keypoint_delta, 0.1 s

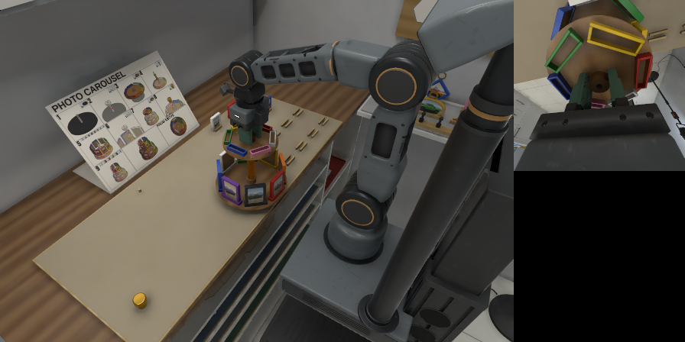R -22 556 722, 0 100 0, 61 0 79, 29. Base. Camera 770, -1 69 72, 100 1 0

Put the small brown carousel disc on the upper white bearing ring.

R499503500506500508494500492 B500500500
